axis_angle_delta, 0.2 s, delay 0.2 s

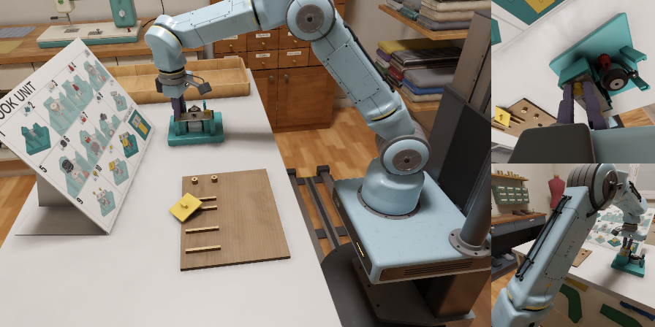R 613 -152 86, 0 0 -100, -38 -93 0, 14. Camera 533 727 542, -8 -81 -59, -99 12 -3

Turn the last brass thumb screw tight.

position: 0.3 -0.4 0.0; rotation: 0.00 0.00 -1.00 50.8; gripper: 0.8
